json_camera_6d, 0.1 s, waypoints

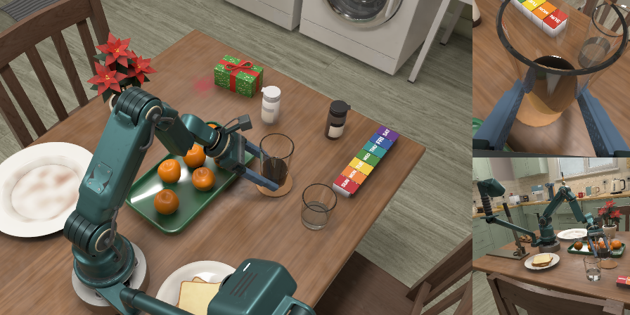R 82 36 1076, 76 42 49, -2 77 -64, 62. Camera 917, 0 -63 -78
{"arm": {"position": [0.082, 0.036, 1.076], "rotation": [0.648, -0.474, -0.596, -0.021, 0.771, -0.636], "gripper": 0.062}}

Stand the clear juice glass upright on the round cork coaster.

{"arm": {"position": [0.086, 0.036, 1.105], "rotation": [0.645, -0.499, -0.578, 0.030, 0.773, -0.634], "gripper": 0.052}}
